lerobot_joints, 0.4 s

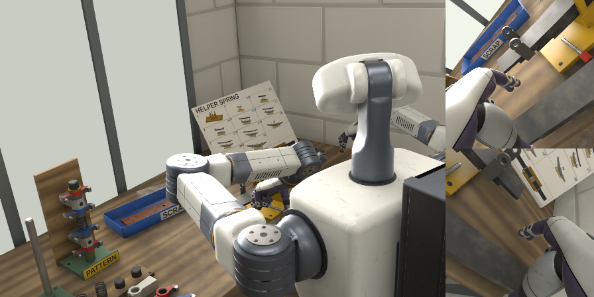R joints 57 64 -42 65 74 -59 -29, 642 -578 887, 10 -24 -97, 95 30 3, 96, tips 15 -12 123, 24 103 125, 6 107 125, -10 40 66, -21 39 59. L joints 93 -3 -97 95 58 -101 106, 493 -98 888, 0 12 -99, -98 -21 -2, 96, tips 15 12 123, 24 -106 124, 7 -106 125, -10 -40 66, -21 -39 59. Torso joints 609. Base. Camera -501 608 1598, 80 -46 -38, -52 -85 -9
{"right_j1.pos": 56.7, "right_j2.pos": 63.6, "right_j3.pos": -42.1, "right_j4.pos": 65.1, "right_j5.pos": 73.6, "right_j6.pos": -58.6, "right_j7.pos": -29.4, "right_grip.pos": 100, "right_thumb_x.pos": 15.3, "right_thumb_y.pos": -12.4, "right_thumb_z.pos": 122.8, "right_index_x.pos": 23.5, "right_index_y.pos": 103.3, "right_index_z.pos": 125.1, "right_middle_x.pos": 6.1, "right_middle_y.pos": 106.5, "right_middle_z.pos": 125.0, "right_ring_x.pos": -9.8, "right_ring_y.pos": 40.1, "right_ring_z.pos": 65.7, "right_little_x.pos": -21.4, "right_little_y.pos": 38.8, "right_little_z.pos": 59.1, "left_j1.pos": 92.7, "left_j2.pos": -2.9, "left_j3.pos": -97.4, "left_j4.pos": 94.6, "left_j5.pos": 57.8, "left_j6.pos": -101.0, "left_j7.pos": 106.0, "left_grip.pos": 100, "left_thumb_x.pos": 14.8, "left_thumb_y.pos": 12.4, "left_thumb_z.pos": 122.9, "left_index_x.pos": 23.6, "left_index_y.pos": -106.1, "left_index_z.pos": 124.2, "left_middle_x.pos": 6.7, "left_middle_y.pos": -106.4, "left_middle_z.pos": 125.1, "left_ring_x.pos": -9.8, "left_ring_y.pos": -39.9, "left_ring_z.pos": 66.0, "left_little_x.pos": -21.5, "left_little_y.pos": -39.1, "left_little_z.pos": 59.5, "t1.pos": 608.7, "forward.pos": 0.0, "left.pos": 0.0, "turn_left.pos": 0.0}

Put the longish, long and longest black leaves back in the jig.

{"right_j1.pos": 55.7, "right_j2.pos": 63.4, "right_j3.pos": -42.1, "right_j4.pos": 64.8, "right_j5.pos": 73.7, "right_j6.pos": -57.4, "right_j7.pos": -29.6, "right_grip.pos": 84, "right_thumb_x.pos": 15.3, "right_thumb_y.pos": 4.6, "right_thumb_z.pos": 123.8, "right_index_x.pos": 23.6, "right_index_y.pos": 92.0, "right_index_z.pos": 124.9, "right_middle_x.pos": 6.1, "right_middle_y.pos": 93.5, "right_middle_z.pos": 125.0, "right_ring_x.pos": -9.9, "right_ring_y.pos": 40.3, "right_ring_z.pos": 65.2, "right_little_x.pos": -20.9, "right_little_y.pos": 38.7, "right_little_z.pos": 58.8, "left_j1.pos": 90.7, "left_j2.pos": -2.9, "left_j3.pos": -97.2, "left_j4.pos": 94.3, "left_j5.pos": 55.8, "left_j6.pos": -101.3, "left_j7.pos": 105.8, "left_grip.pos": 85, "left_thumb_x.pos": 14.8, "left_thumb_y.pos": -4.6, "left_thumb_z.pos": 123.9, "left_index_x.pos": 23.6, "left_index_y.pos": -94.1, "left_index_z.pos": 125.2, "left_middle_x.pos": 6.7, "left_middle_y.pos": -94.4, "left_middle_z.pos": 125.1, "left_ring_x.pos": -9.8, "left_ring_y.pos": -39.8, "left_ring_z.pos": 66.0, "left_little_x.pos": -21.1, "left_little_y.pos": -39.5, "left_little_z.pos": 59.3, "t1.pos": 608.0, "forward.pos": 0.0, "left.pos": 0.0, "turn_left.pos": 0.0}
